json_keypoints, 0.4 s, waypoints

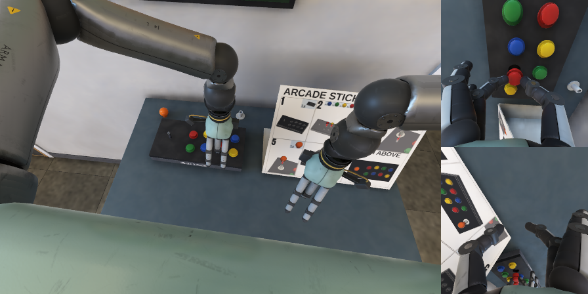R 357 -201 924, 0 1 -100, -94 35 0, 37, tips 0 -28 145, 23 98 133, 0 26 146, -23 98 133. L 472 61 886, 0 0 -100, 100 -1 0, 18, tips 0 19 145, 23 -78 145, 0 -17 146, -23 -78 145. Base. Head 8 60. Camera 121 8 1476, 49 7 -87, 14 -99 0
{"right": {"points": [356.3, -201.6, 1044.2, 383.2, -210.5, 924.2, 330.2, -190.7, 924.2], "thumb": [0.0, -27.9, 144.6], "index": [23.0, 98.4, 132.8], "middle": [0.0, 26.4, 146.2], "ring": [-23.0, 98.0, 133.2]}, "left": {"points": [472.5, 60.0, 1005.7, 491.2, 60.3, 885.6, 452.9, 60.8, 885.8], "thumb": [0.0, 18.8, 144.6], "index": [23.0, -77.8, 145.3], "middle": [0.0, -17.2, 146.3], "ring": [-23.0, -78.4, 145.1]}, "base": [0.0, 0.0, 0.000], "head": [0.139, 1.045]}

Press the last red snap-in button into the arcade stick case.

{"right": {"points": [356.2, -200.8, 1044.0, 383.6, -209.9, 924.0, 329.7, -189.7, 924.0], "thumb": [0.0, -28.1, 144.6], "index": [23.0, 101.7, 129.5], "middle": [0.0, 26.1, 146.2], "ring": [-23.0, 102.2, 129.1]}, "left": {"points": [475.4, 59.9, 1000.6, 483.4, 61.0, 880.3, 459.9, 61.3, 881.0], "thumb": [0.0, 6.9, 140.4], "index": [23.0, -77.7, 145.3], "middle": [0.0, 1.5, 139.1], "ring": [-23.0, -79.0, 144.4]}, "base": [0.8, 0.0, 0.000], "head": [0.137, 1.042]}
